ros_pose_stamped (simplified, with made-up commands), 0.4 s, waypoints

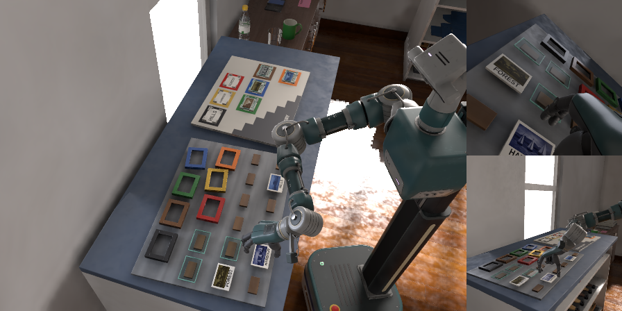R 507 128 50, -1 -1 -100, 94 -35 0, 76, tips 15 1 125, 23 92 126, 6 92 125, -10 40 66, -21 39 60. Base. Camera 672 680 1144, -8 -65 -75, -99 11 1
pose: {position: {x: 0.5069, y: 0.1279, z: 0.0496}, orientation: {x: 0.822, y: 0.569, z: -0.006, w: 0.003}}
gripper: {position: 0.0759}
thumb: {thumb_x: 0.0147, thumb_y: 0.0012, thumb_z: 0.1246}
index: {index_x: 0.0234, index_y: 0.0920, index_z: 0.1256}
middle: {middle_x: 0.0064, middle_y: 0.0923, middle_z: 0.1252}
ring: {ring_x: -0.0098, ring_y: 0.0400, ring_z: 0.0661}
little: {little_x: -0.0211, little_y: 0.0388, little_z: 0.0598}
base: {forward: 0.0000, left: 0.0000, turn_left: 0.000}

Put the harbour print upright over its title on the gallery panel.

pose: {position: {x: 0.5059, y: 0.1272, z: 0.0399}, orientation: {x: 0.822, y: 0.569, z: -0.006, w: 0.003}}
gripper: {position: 0.0676}
thumb: {thumb_x: 0.0147, thumb_y: 0.0052, thumb_z: 0.1246}
index: {index_x: 0.0234, index_y: 0.0880, index_z: 0.1256}
middle: {middle_x: 0.0064, middle_y: 0.0873, middle_z: 0.1252}
ring: {ring_x: -0.0098, ring_y: 0.0400, ring_z: 0.0659}
little: {little_x: -0.0213, little_y: 0.0392, little_z: 0.0595}
base: {forward: -0.0001, left: -0.0001, turn_left: 0.000}
